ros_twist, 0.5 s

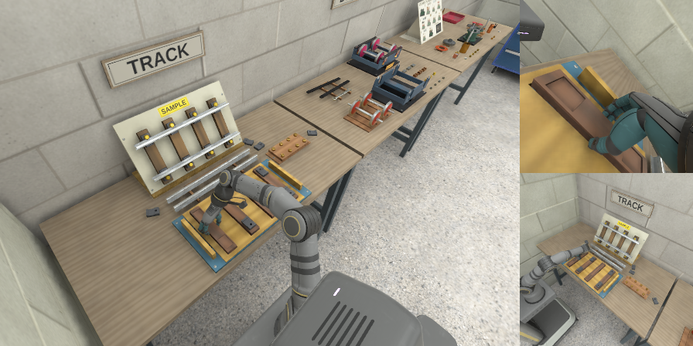R 500 -5 33, 1 0 -100, 1 100 0, 36, tips 13 13 104, 18 62 105, 4 63 105. Base. Camera -5 290 969, 46 -49 -74, -69 -72 4

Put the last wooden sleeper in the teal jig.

twist: {linear: {x: 0.001, y: -0.001, z: -0.002}, angular: {x: 0.00, y: 0.00, z: 0.00}}
gripper: {position: 0.040}
thumb: {thumb_x: -0.004, thumb_y: -0.061, thumb_z: 0.016}
index: {index_x: 0.002, index_y: 0.041, index_z: 0.010}
middle: {middle_x: 0.000, middle_y: 0.027, middle_z: 0.006}
cmd_vel: {linear: {x: 0.000, y: 0.000}, angular: {z: 0.000}}
